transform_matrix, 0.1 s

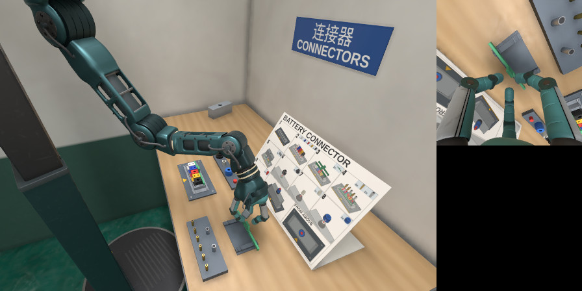R 277 -478 872, 0 0 -100, -2 100 0, 25, tips 0 -21 152, 18 10 152, -18 10 153. Base. Camera -83 -735 1432, 56 60 -56, 72 -69 -2
matrix: -1.000 -0.019 -0.002 0.277 -0.019 1.000 0.001 -0.478 0.002 0.001 -1.000 0.872; gripper: 0.025; thumb: 0.000 -0.021 0.152; index: 0.018 0.010 0.152; middle: -0.018 0.010 0.153
base: 0.000 0.000 0.000

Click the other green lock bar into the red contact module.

matrix: -0.995 -0.103 0.004 0.277 -0.103 0.995 -0.006 -0.483 -0.003 -0.006 -1.000 0.870; middle: -0.019 0.011 0.153
